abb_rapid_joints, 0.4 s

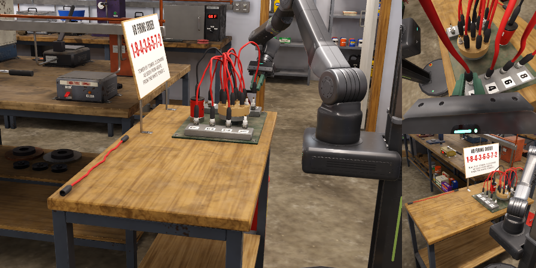R joints 59 58 56 32 100 -137, 383 -416 130, 18 69 -70, 96 -26 -1, 17. Torso joints 498. Base. Camera 190 1677 576, 19 -93 -30, -98 -20 2
MoveAbsJ [58.6,57.6,56.4,31.5,99.6,-137.4], vmax, fine, tool0;
g_MoveTo 17.4;
Set_torso [498.4];
Set_base [0.0,0.0,0.0];

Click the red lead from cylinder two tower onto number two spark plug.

MoveAbsJ [58.5,58.5,56.5,31.9,98.7,-139.7], vmax, fine, tool0;
g_MoveTo 0.4;
Set_base [0.2,0.0,0.0];
